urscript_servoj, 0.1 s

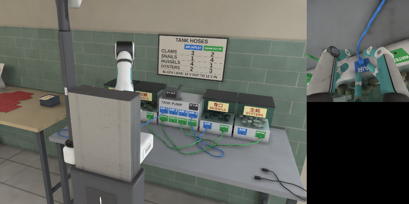R joints -25 34 104 -27 22 32, 641 222 73, 40 0 -91, 88 27 39, 57, tips 0 -34 147, 32 -10 147, 20 27 147, -23 35 147, -33 -10 147. Torso joints 619. Base. Camera -838 -469 751, 88 32 -34, 35 -94 2
servoj([-0.4335, 0.5856, 1.8237, -0.4730, 0.3900, 0.5653])
rq_move(162)
set_thumb([0.000, -0.034, 0.147])
set_index([0.032, -0.010, 0.147])
set_middle([0.020, 0.027, 0.147])
set_ring([-0.023, 0.035, 0.147])
set_little([-0.033, -0.010, 0.147])
set_torso([0.619])
set_base([0.000, 0.000, 0.0000])

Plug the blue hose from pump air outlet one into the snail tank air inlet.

servoj([-0.4306, 0.5634, 1.7741, -0.2635, 0.5277, 0.3640])
rq_move(161)
set_thumb([0.000, -0.035, 0.146])
set_ring([-0.023, 0.036, 0.148])
set_little([-0.033, -0.010, 0.146])
set_base([0.000, 0.000, -0.0004])
